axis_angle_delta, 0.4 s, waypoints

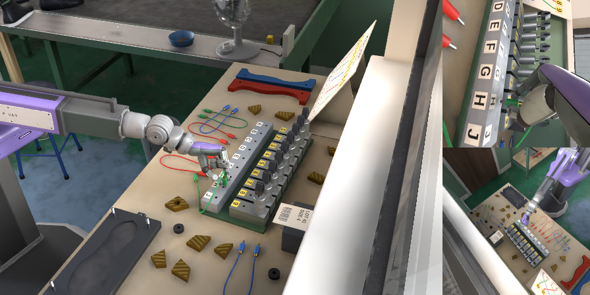R 784 318 78, 66 -25 -71, 43 90 9, 0, tips 15 36 121, 17 60 122, 7 32 70, -8 29 64, -17 31 56. Base. Camera 1395 -474 962, -48 63 -61, 81 58 -4

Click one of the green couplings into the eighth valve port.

position: -0.1 0.0 -0.3; rotation: -0.15 0.98 0.15 0.1; thumb: 0.3 1.4 -0.6; index: 0.1 -1.5 -0.4; middle: 0.0 0.0 0.1; ring: 0.0 0.0 -0.1; little: 0.1 0.0 0.0
base: 0.0 0.0 0.0
